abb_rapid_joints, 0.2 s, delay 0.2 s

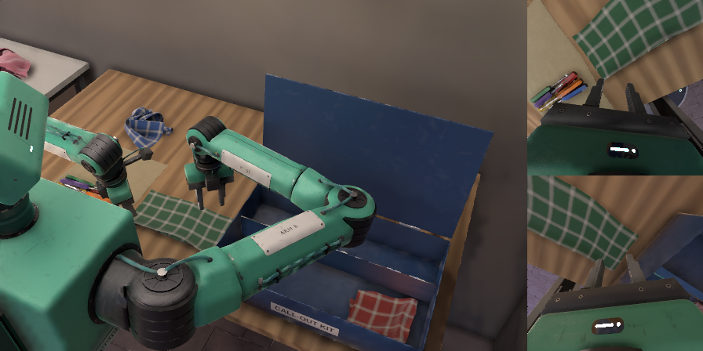R joints 81 32 -85 112 -94 95 38, 491 -86 102, -6 -1 -100, 67 -74 -3, 42. L joints 73 35 -82 137 68 -101 55, 396 97 99, 20 -1 -98, -67 -73 -13, 42. Torso joints 589. Base. Camera -257 -571 1041, 66 30 -69, 42 -91 1
T_ROB_R: MoveAbsJ [80.7,31.8,-84.6,112.5,-94.1,94.7,37.9], vmax, fine, tool0;
T_ROB_R: g_MoveTo 42.3;
T_ROB_L: MoveAbsJ [73.0,34.9,-81.6,136.9,67.5,-100.5,54.9], vmax, fine, tool0;
T_ROB_L: g_MoveTo 41.9;
Set_torso [589.4];
Set_base [0.0,0.0,0.0];

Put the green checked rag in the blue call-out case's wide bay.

T_ROB_R: MoveAbsJ [80.6,27.8,-83.7,105.3,-90.8,95.9,49.5], vmax, fine, tool0;
T_ROB_R: g_MoveTo 50.3;
T_ROB_L: MoveAbsJ [75.1,31.5,-83.4,135.3,67.8,-100.2,71.7], vmax, fine, tool0;
T_ROB_L: g_MoveTo 49.9;
Set_base [0.1,0.1,0.0];
